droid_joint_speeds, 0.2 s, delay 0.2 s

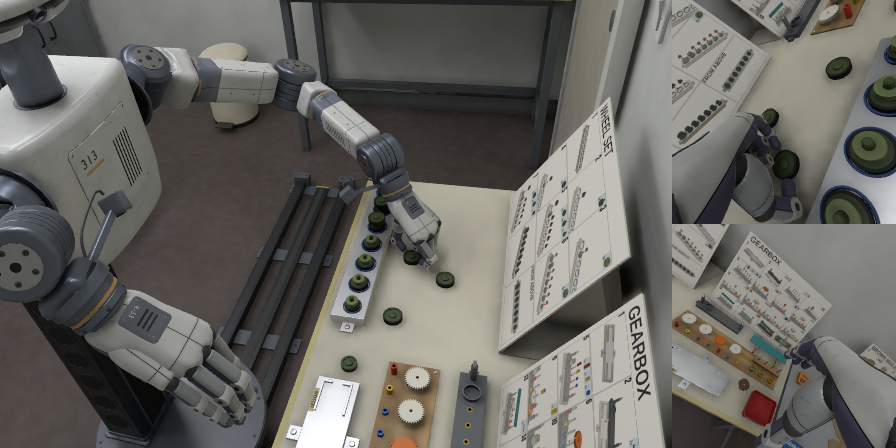R joints 3 112 17 119 98 -65 37, 460 -362 336, 0 0 -100, 100 0 0, 96, tips 15 -12 123, 21 106 124, 4 106 125, -13 107 122, -28 104 102. L joints 55 47 -68 94 61 -51 10, 596 183 2, 0 0 -100, -82 58 0, 25, tips 16 -19 106, 16 -75 107, 6 -43 74, -10 -40 66, -22 -39 59. Torso joints 656. Base. Camera 747 -654 872, -26 70 -67, 96 26 -9

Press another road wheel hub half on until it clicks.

[0.00, 0.00, 0.00, 0.00, 0.00, 0.00, 0.00, 0.00, 0.000, 0.000, 0.000, 0.000, 0.000, 0.000, 0.000, 0.000, 0.000, 0.000, 0.000, 0.000, 0.000, 0.000, 0.000, 0.00, 0.00, 0.00, -0.01, 0.00, 0.01, -0.01, 0.82, 0.000, 0.000, 0.000, -0.001, 0.019, 0.000, 0.000, 0.000, 0.000, 0.000, 0.000, 0.000, 0.000, 0.000, 0.000, 0.000, 0.000, 0.000, 0.00]
